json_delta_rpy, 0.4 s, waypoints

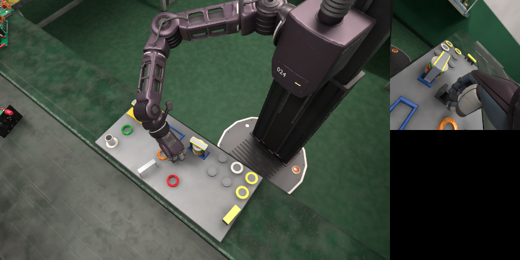R 489 -109 799, 0 0 -100, -9 100 0, 13, tips 12 26 104, 20 52 105, 5 51 105, -9 34 53, -18 33 48. Base. Camera 675 208 1617, -31 -37 -87, -76 65 0

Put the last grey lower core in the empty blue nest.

{"arm": {"position": {"x": -12.7, "y": -20.7, "z": 21.2}, "rotation": {"roll": -0.4, "pitch": 0.3, "yaw": -24.0}, "grip": 0.00, "thumb": {"thumb_x": 2.8, "thumb_y": 21.9, "thumb_z": -8.4}, "index": {"index_x": -2.3, "index_y": -15.1, "index_z": -5.0}, "middle": {"middle_x": -1.2, "middle_y": -11.1, "middle_z": -5.0}, "ring": {"ring_x": 0.0, "ring_y": 0.0, "ring_z": -2.5}, "little": {"little_x": -0.3, "little_y": -0.1, "little_z": -3.2}}, "base": {"forward": -0.1, "left": 0.0, "turn_left": 0.0}}
